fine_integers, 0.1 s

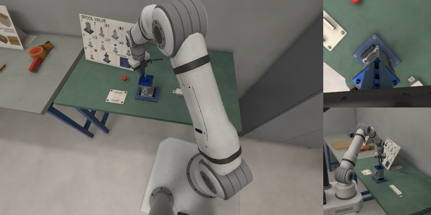R 485 434 159, -1 0 -100, 85 -52 0, 8. Camera -14 168 767, 45 13 -88, 28 -96 0
48549,43353,15939,-27378,-15384,123,790

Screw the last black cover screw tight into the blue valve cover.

48442,43428,15915,-26539,-16798,126,2290
